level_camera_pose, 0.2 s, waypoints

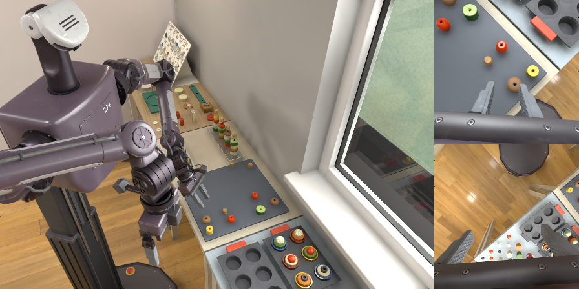R -123 688 477, 0 100 0, 27 0 96, 110. L -54 1060 907, 46 86 -20, -40 1 -92, 39. Base. Camera 1166, 0 65 76, 100 0 0
R469672369500600500527500596110 L486765477546586480460501408039 B500500500

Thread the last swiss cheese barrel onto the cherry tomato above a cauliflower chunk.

L490769466543586474448500415039
